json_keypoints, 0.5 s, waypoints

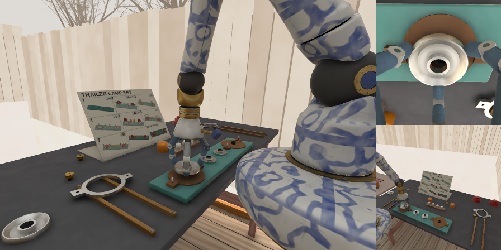R 400 11 59, 1 0 -100, 50 87 0, 74, tips 0 -45 146, 39 23 146, -39 23 146. Base. Camera 92 486 319, 53 -81 -23, -83 -56 3
{"arm": {"points": [398.9, 11.8, 178.7, 376.3, -29.4, 58.6, 423.3, 52.3, 58.7], "thumb": [0.0, -44.5, 146.1], "index": [39.4, 22.5, 145.9], "middle": [-39.4, 22.9, 146.1]}, "base": [0.0, 0.0, 0.000]}

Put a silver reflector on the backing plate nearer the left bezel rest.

{"arm": {"points": [398.4, 13.0, 176.0, 379.6, -20.3, 55.5, 419.2, 48.6, 56.5], "thumb": [0.0, -36.7, 144.9], "index": [29.2, 17.0, 144.4], "middle": [-27.7, 16.6, 144.1]}}
